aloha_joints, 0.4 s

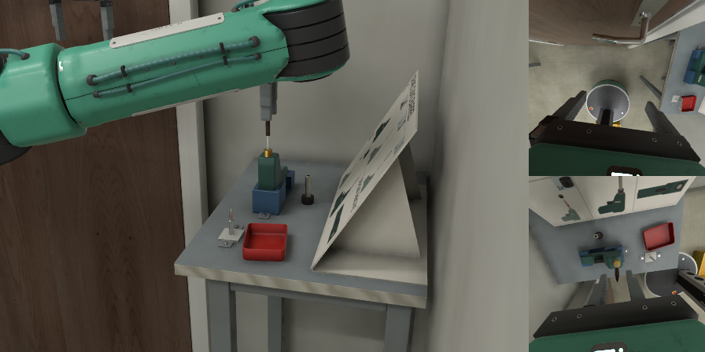R joints 116 62 -111 96 -78 90 -67, 586 -418 214, 0 0 -100, -99 -16 0, 34. L joints 114 14 -90 86 -67 97 -107, 555 -20 341, 0 0 -100, 0 -100 0, 110. Torso joints 558. Base. Camera -422 -826 529, 85 35 -38, 38 -92 -1
[1.993, 0.245, -1.577, 1.503, -1.168, 1.691, -1.860, 1.00, 2.018, 1.083, -1.945, 1.678, -1.368, 1.571, -1.177, 0.31, 0.558, 0.000, 0.000, 0.000]

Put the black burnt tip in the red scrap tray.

[1.993, 0.246, -1.577, 1.505, -1.168, 1.690, -1.859, 1.00, 1.966, 1.092, -1.954, 1.691, -1.397, 1.520, -1.172, 0.31, 0.558, 0.000, 0.000, 0.000]
